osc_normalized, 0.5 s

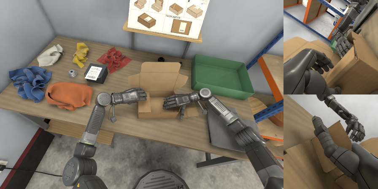R 579 -80 -11, 19 52 -83, -20 85 49, 14, tips 106 73 42, 22 106 124, 6 97 125, -13 87 121, -32 102 104. L 597 122 82, 32 -54 -78, 8 83 -55, 46, tips 15 -16 124, 21 -77 125, 4 -77 126, -13 -77 121, -28 -80 109. Base. Camera 211 214 734, 54 -14 -83, -16 -99 6

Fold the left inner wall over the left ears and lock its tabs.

[-0.010, -0.003, 0.004, -0.021, 0.070, -0.045, 0.77, 0.000, 0.000, 0.000, 0.000, 0.000, 0.000, 0.000, 0.000, 0.000, 0.000, 0.000, 0.000, 0.000, 0.000, 0.000, 0.005, -0.017, -0.019, 0.213, 0.015, -0.021, 0.05, 0.000, 0.000, 0.000, 0.000, 0.000, 0.000, 0.000, 0.000, 0.000, 0.000, 0.000, 0.000, 0.000, 0.000, 0.000, 0.000, 0.000, 0.000]
